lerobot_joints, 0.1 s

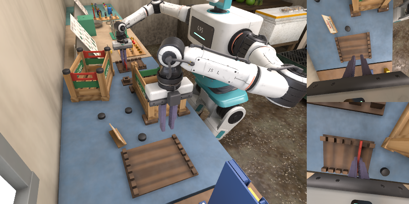R joints 100 69 -117 89 -86 73 107, 455 -453 30, 0 0 -100, 100 2 0, 6. L joints 103 64 -87 94 96 -104 -58, 459 382 215, 0 1 -100, -100 -2 0, 20. Torso joints 340. Base. Camera 632 771 667, -24 -73 -64, -95 31 -1
{"right_j1.pos": 99.8, "right_j2.pos": 69.0, "right_j3.pos": -116.8, "right_j4.pos": 88.7, "right_j5.pos": -85.9, "right_j6.pos": 72.7, "right_j7.pos": 107.2, "right_grip.pos": 5, "left_j1.pos": 103.0, "left_j2.pos": 64.3, "left_j3.pos": -87.5, "left_j4.pos": 94.1, "left_j5.pos": 96.4, "left_j6.pos": -103.8, "left_j7.pos": -58.3, "left_grip.pos": 15, "t1.pos": 340.2, "forward.pos": 0.0, "left.pos": 0.0, "turn_left.pos": 0.0}

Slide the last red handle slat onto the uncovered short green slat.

{"right_j1.pos": 100.3, "right_j2.pos": 69.2, "right_j3.pos": -116.6, "right_j4.pos": 89.0, "right_j5.pos": -85.8, "right_j6.pos": 73.3, "right_j7.pos": 107.2, "right_grip.pos": 0, "left_j1.pos": 103.0, "left_j2.pos": 64.3, "left_j3.pos": -87.5, "left_j4.pos": 94.1, "left_j5.pos": 96.4, "left_j6.pos": -103.8, "left_j7.pos": -58.3, "left_grip.pos": 15, "t1.pos": 340.2, "forward.pos": -0.1, "left.pos": 0.0, "turn_left.pos": 0.0}
